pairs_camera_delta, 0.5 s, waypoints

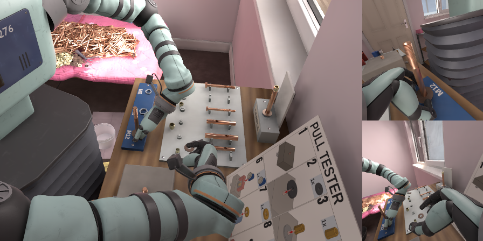R 5 67 617, -61 -4 79, 70 -50 52, 21, tips 13 16 104, 13 62 106, 5 37 62. L -133 41 861, -54 49 68, 25 -68 69, 19, tips 14 -17 91, 14 -59 92, 5 -37 56. Base. Camera 668, 4 -69 -72

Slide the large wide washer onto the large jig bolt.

R: position x=+0 y=+0 z=+0 grip=-1 thumb thumb_x=+0 thumb_y=+1 thumb_z=+0 index index_x=+0 index_y=+0 index_z=+0 middle middle_x=+0 middle_y=+0 middle_z=+0 | L: position x=+0 y=+0 z=+0 rotation rx=+0.1 ry=+0.1 rz=-0.1 grip=-4 thumb thumb_x=-1 thumb_y=-1 thumb_z=-1 index index_x=+0 index_y=+3 index_z=-1 middle middle_x=+0 middle_y=+1 middle_z=+1 | base forward=+0 left=+0 turn_left=+0.0
